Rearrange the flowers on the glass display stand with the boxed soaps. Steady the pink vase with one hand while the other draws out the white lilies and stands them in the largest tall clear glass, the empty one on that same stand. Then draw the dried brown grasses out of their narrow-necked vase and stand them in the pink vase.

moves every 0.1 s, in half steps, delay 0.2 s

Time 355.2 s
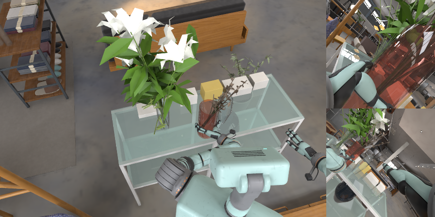C553 R629759381485588545471453583025t547587562i523621582m504628586e670710278 L541789444487501599599500513080t512528592i517397596m503397597e505782374

Li500505503
Li500503501m500505503
Li500501500m500506503
Lm500505503
Li500499500m500505503
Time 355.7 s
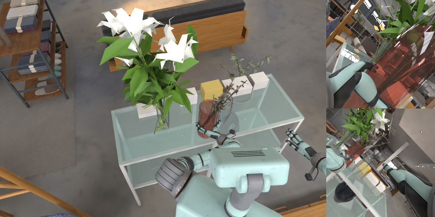C553 R629759381485588545471453583025t547587562i523621582m504628586e670710278 L541789444487501599599500513080t512529592i517402598m504405602e505782374

Lt501499500m500501500
Lt501493504i500506502m500502500
Lt501487507i500511504m500505500
Lt500485508i500512505m500507501
Li500509503m500508501
Lt499488505i500511504m500511502
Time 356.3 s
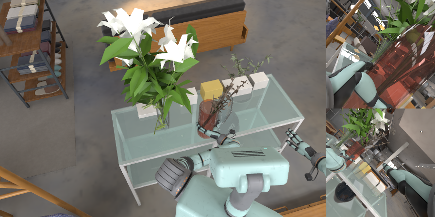C553 R629759381485588545471453583025t547587562i523621582m504628586e670710278 L541789444487501599599500513080t513521597i517406600m504408604e505782374

Lt500488504i500511504m500511502
Lm500512502
L494496501t500491503i500512504
L487496501e493502495
L478498499e488506489
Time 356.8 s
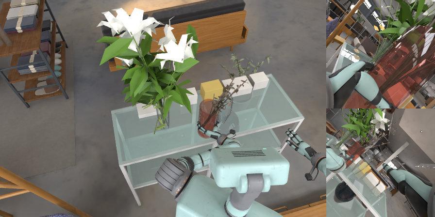C553 R629759381485588545471453583025t547587562i523621582m504628586e670710278 L541789444487500599599500513080t512516600i518407601m504410605e505782374

L471498499e482510487
L467496501t499492502e480512486
L464496502e479510485
L464496502
L466496500
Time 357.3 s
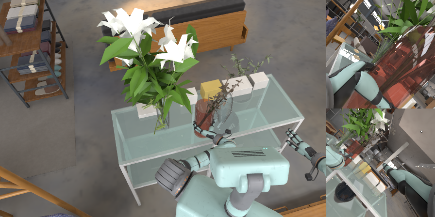C553 R629759381485588545471453583025t547587562i523621582m504628586e670710278 L534789445488501599599500512080t512516600i518407602m504411605e499785370

L463498501t500494502i499514504m500513501
L463496501
L464496502
L467498501
L468498500
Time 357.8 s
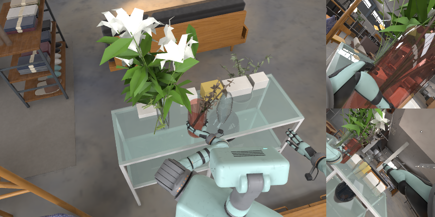C553 R629759381485588545471453583025t547587562i523621582m504628586e670710278 L524789445488500599599500512080t512517600i517408602m503411605e491785370

L473496500
L480496501
hold
hold
hold
